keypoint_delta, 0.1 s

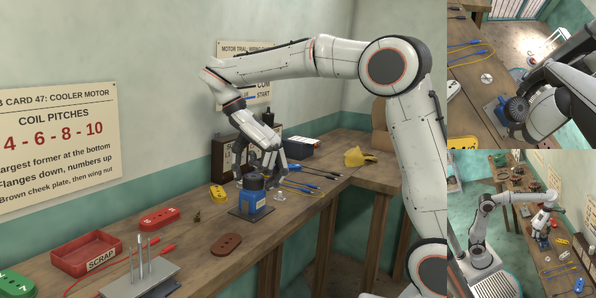R 91 347 886, -12 99 3, 96 13 -25, 66, tips 21 23 176, 33 110 178, 9 110 178, -14 57 94, -30 56 84. Camera 448, 1 29 96, 100 -2 0

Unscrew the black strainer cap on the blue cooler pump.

R500500500504500498496499501t500501500i500499500m500498500r500500500l500500500
